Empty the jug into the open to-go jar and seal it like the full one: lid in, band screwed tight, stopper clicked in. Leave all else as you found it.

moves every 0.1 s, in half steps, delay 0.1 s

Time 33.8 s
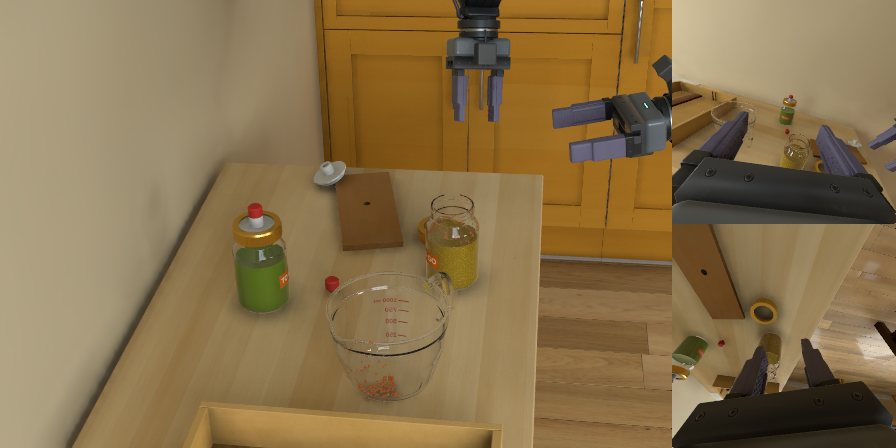C532 R546707663494591458597514518047e542605760 L569683600401510495495500600094e659635547

R464506487502500509500
R442508478500500513500e510524488
R418508473501500519500e515532486
R400508470503500524500e515540479
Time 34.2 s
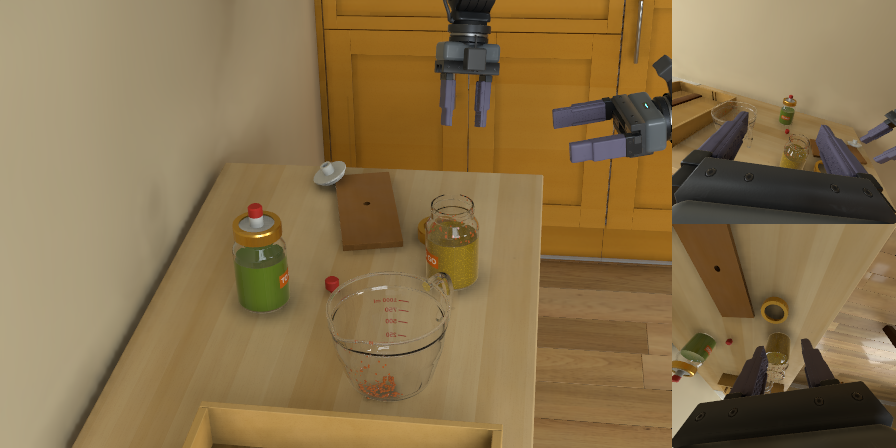C532 R536708660487590459596522518047e543610757 L569683600401510495494500600094e659635547

R378504470507502527500e517546472
R361498475508506528500e520550466
R352494487511510526500e522554463
R348490500513514525500e523556457
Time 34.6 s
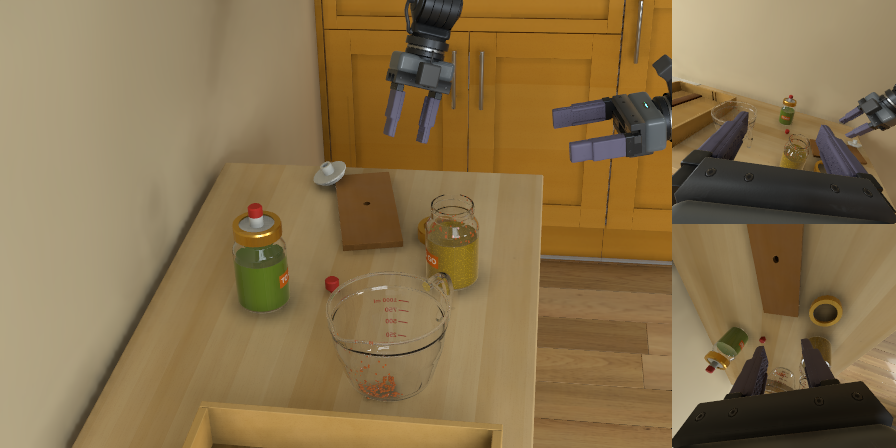C532 R508709654468588464590540517047e547621750 L569683600401510494494500600094e659635547

R347488517516518522500e526556449
R354488536518520518500e527556443
R368492557518522510500e528554442
R390500576518524501500e527552437
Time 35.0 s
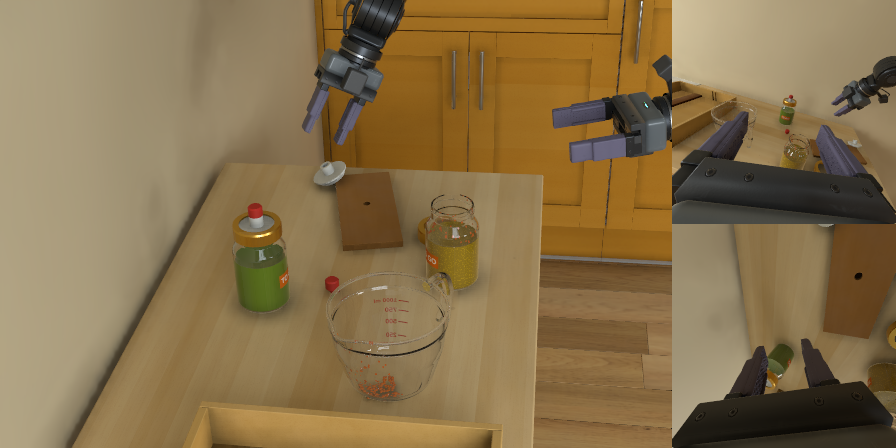C532 R475707659452585480586551511047e553633738 L569683600401510494494500600094e659635547

R416510585518526495500e528548433
R445524592516526488500e529542431
R476536595512524481500e528536433
R505546589509522476500e528530435
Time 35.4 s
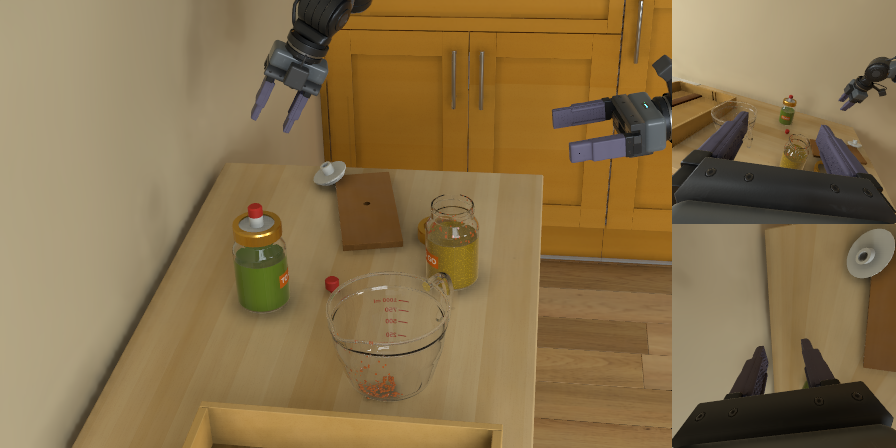C532 R459710679456590500590544500047e559643723 L569683600401510494494500600094e659635547

R529554578506518473500e525526437
R548560562500516471500e524522440
R560560549498514470500e523516444
R565556534496510472500e519512449
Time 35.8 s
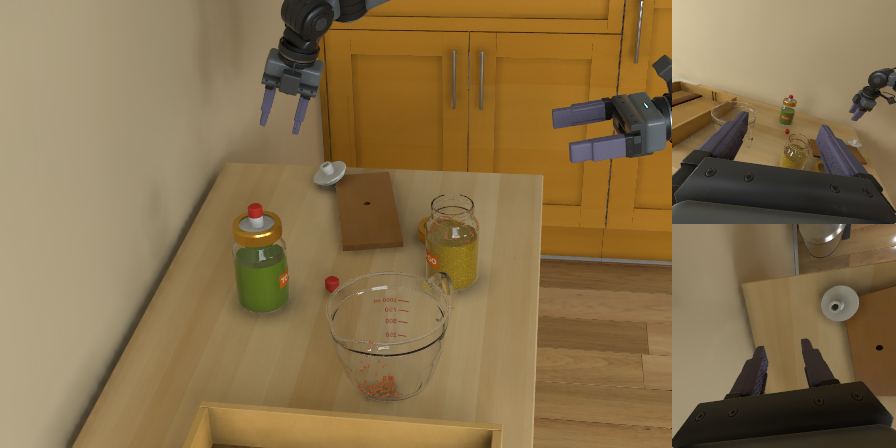C532 R467723695477597506596524488047e565648709 L569683600401510494494500600094e659635547

R565550520493506475500e515508457
R561542512494504479500e515506465
R551532505495504482500e511504472
R537522501496504486500
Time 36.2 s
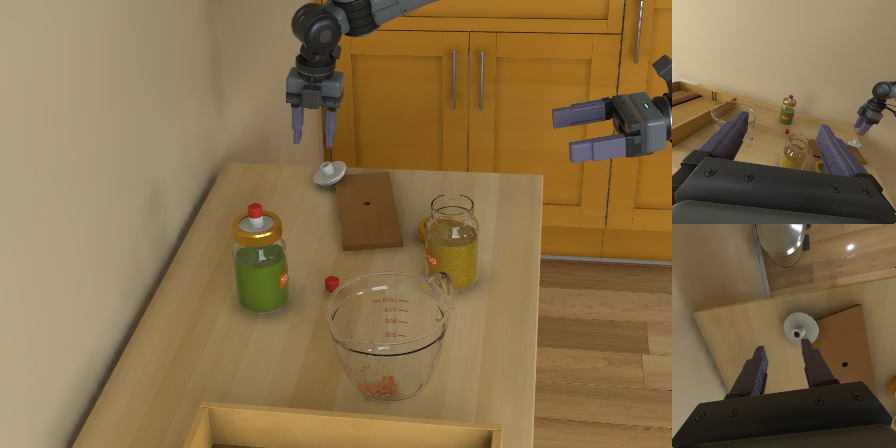C532 R481733699495600502598505483047e568649700 L569683600401510495494500600094e659634547

R521512500496502493500
hold
R502500501
hold
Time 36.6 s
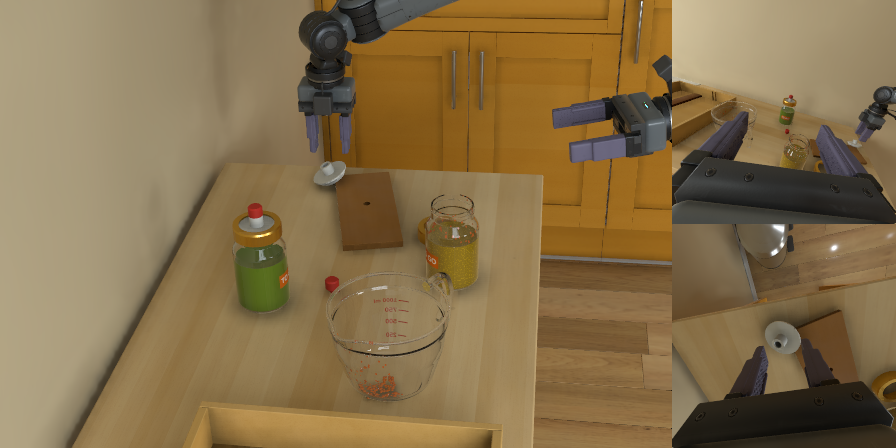C532 R485735699500600500598500482047e568649699 L569683600401510495494500600094e659634547

hold
R498504499502500494495 L494512500500504500500
R496508501502500486500 L487528502500512500500
R490512499502500480500 L473550507500522500500
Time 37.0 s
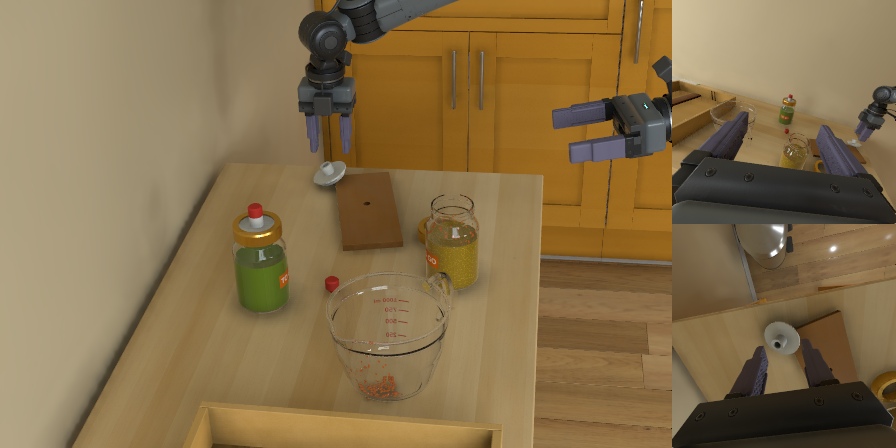C532 R485736699503600501598497482047e565649699 L568685600401510497497500600094e657635546

R492514500502500473500 L464572510500530500500
R492516500503500470500 L457588510500534500500
R492516500503500468500 L457596512500538500500
R494522500503500470500 L457598512500540500500
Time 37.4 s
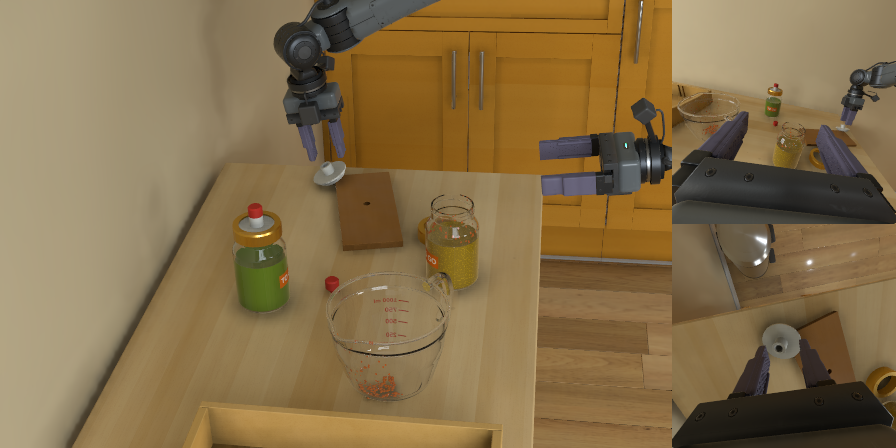C532 R483740699524597502596477482042e548647697 L560702603402510520520500598094e646639544

R498526501502500473500 L457596512499540498500
R504524501501500484500 L459590511499538498500
R508518502500500494460 L466582509501534498500
R510514501500500500460 L477560506501524498500
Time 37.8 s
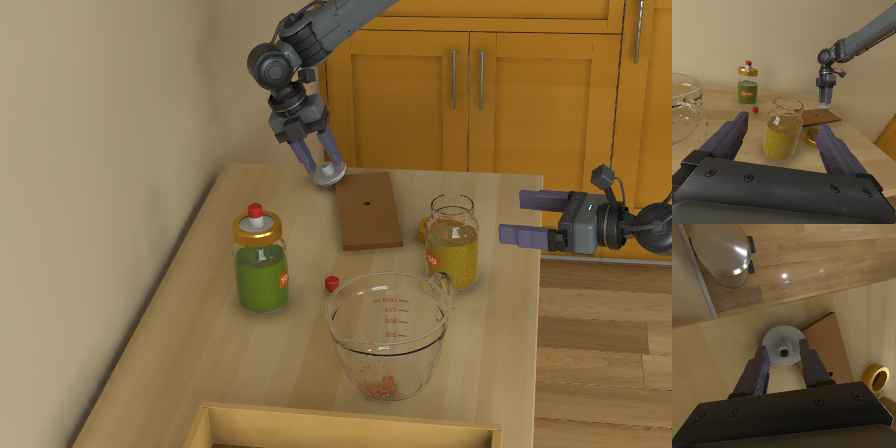C532 R483745699540592503590462482042e534643697 L550722605412510547548500588094e631644550

R504508499500500500460 L486536504498514499500
R502504499500500500500 L496518501498506499500
R500500500500500500468 L498506499
hold
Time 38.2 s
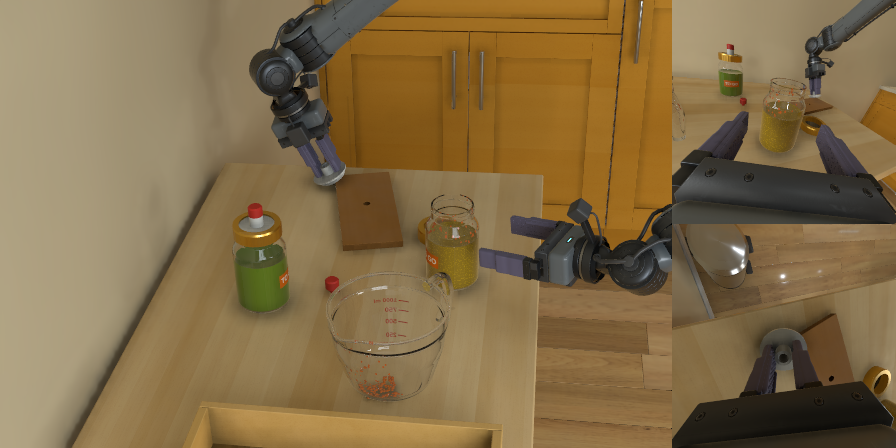C532 R484746699540592503590462482020e534643697 L548729606418510556556500583094e626646554

hold
hold
hold
hold
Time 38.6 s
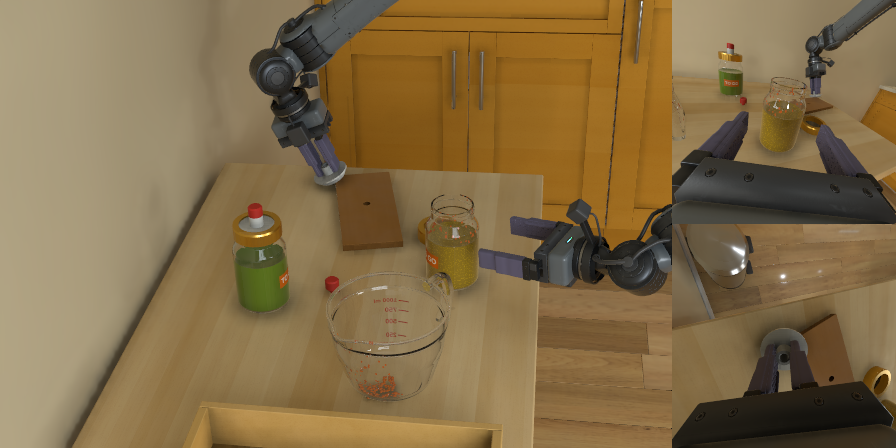C532 R484746699540592503590461482020e534643697 L548729606417510555556500583094e626646554

hold
hold
R501500498
hold
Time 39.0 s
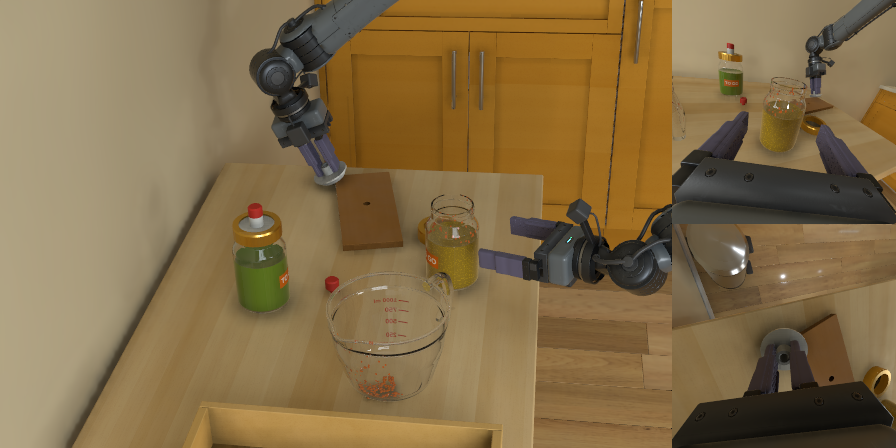C532 R484746699540592503590461482020e534643697 L548729606417510555556500583094e626646554

hold
hold
R500484500 L487506509
R501464498 L471510519
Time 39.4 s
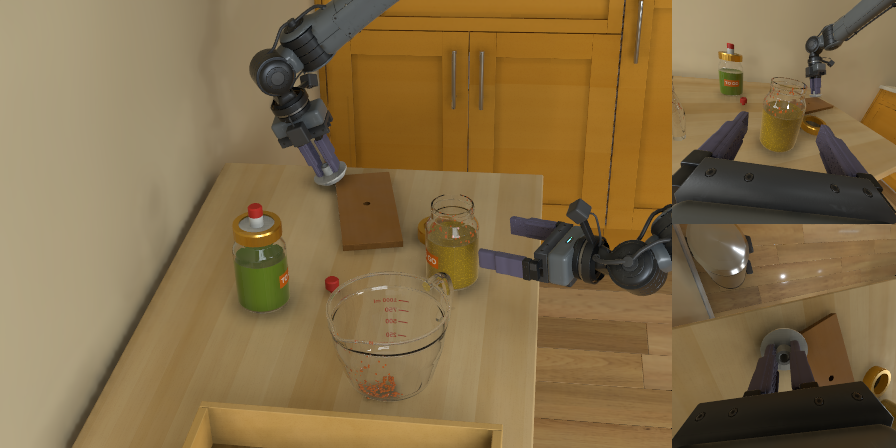C532 R484746699540592503590461482020e536643697 L548729606417510555556500583094e625647555

R502438494 L450512533
R506414487 L438516540
R515402477 L432512544
R522400469 L439510542
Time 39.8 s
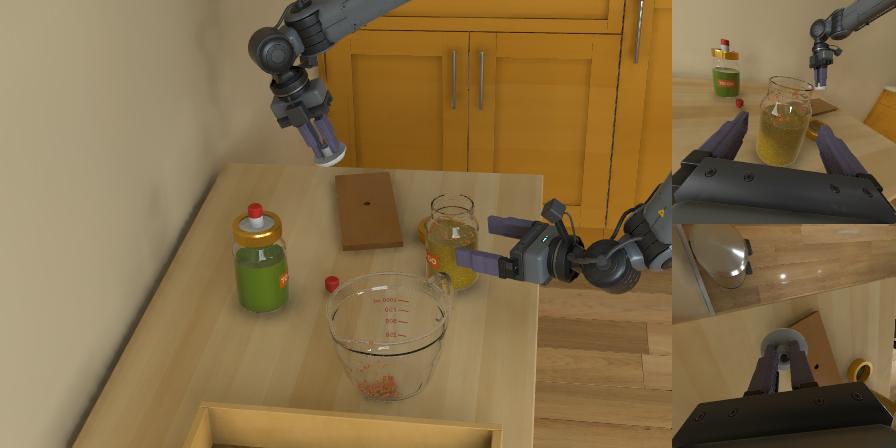C532 R485730696539592503591462482020e548648692 L536732614417510556556500583094e615649567

R527402460500498500500 L453506532
R527408458 L466504521498500499460
R530430455498496499500 L484504510499500498460
R528454454498496501500e542502477 L495502503500500500460
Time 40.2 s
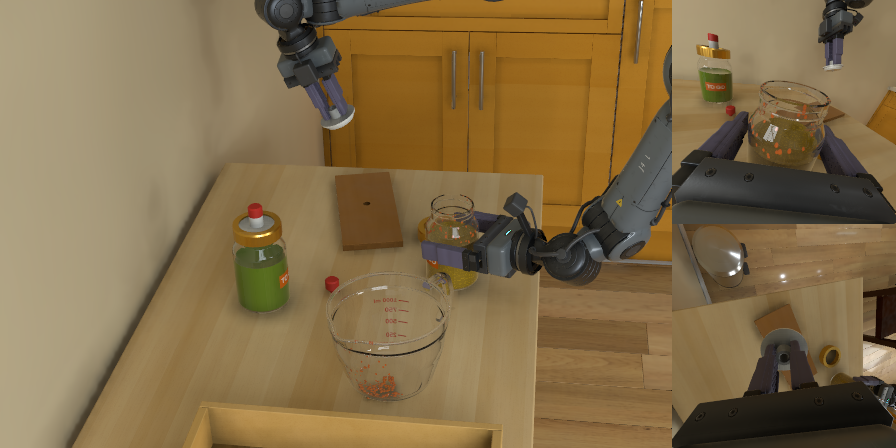C532 R490709688538592503591463483020e559649680 L527733620417510556556500583094e609649575

R529466452497494503500e550506513
R535476438496492507500e559504520 L498500501500500500490
R547490418494488513500 L498500499501500498490
R555502408493484515500 L500500500500500500490
